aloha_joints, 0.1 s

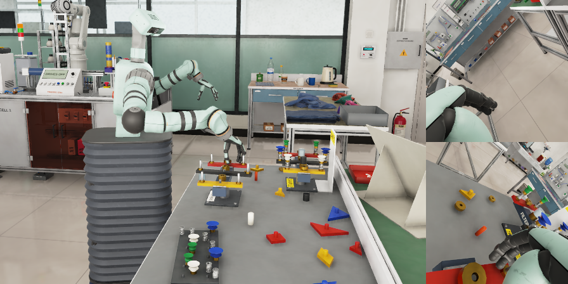R joints -10 71 10 110 97 -64 3, 395 -441 914, 0 0 -100, 91 41 0, 37, tips 12 14 104, 20 65 105, 5 65 105. L joints 5 64 24 122 102 -105 45, 401 410 1038, 0 0 -100, -98 17 0, 81, tips 13 10 103, 18 -89 104, 3 -90 105. Torso joints 273. Base. Camera 79 -2085 1382, 14 96 -23, 99 -14 1
[0.086, 1.113, 0.424, 2.136, 1.777, -1.825, 0.784, 1.00, 0.013, 0.010, 0.103, 0.018, -0.089, 0.104, 0.003, -0.090, 0.105, -0.175, 1.243, 0.175, 1.920, 1.692, -1.113, 0.060, 0.47, 0.012, 0.014, 0.104, 0.020, 0.065, 0.105, 0.005, 0.065, 0.105, 0.273, 0.000, 0.000, 0.000]

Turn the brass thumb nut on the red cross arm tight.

[0.083, 1.112, 0.427, 2.136, 1.777, -1.825, 0.781, 1.00, 0.013, 0.010, 0.103, 0.018, -0.089, 0.104, 0.003, -0.090, 0.105, -0.195, 1.243, 0.170, 1.983, 1.643, -1.102, 0.124, 0.46, 0.013, 0.015, 0.104, 0.020, 0.065, 0.105, 0.005, 0.064, 0.105, 0.273, 0.000, 0.000, 0.000]
